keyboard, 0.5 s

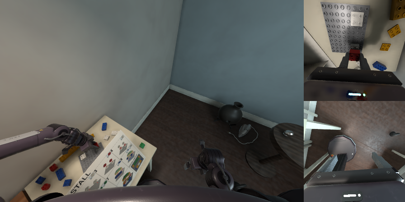R 249 687 115, 0 100 0, 100 0 2, 110. L -388 737 251, 17 98 12, -61 0 79, 30. Base. Camera 804, 0 75 67, 100 0 0

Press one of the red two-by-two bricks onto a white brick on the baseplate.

L> a2 f9 s1 q1 x10
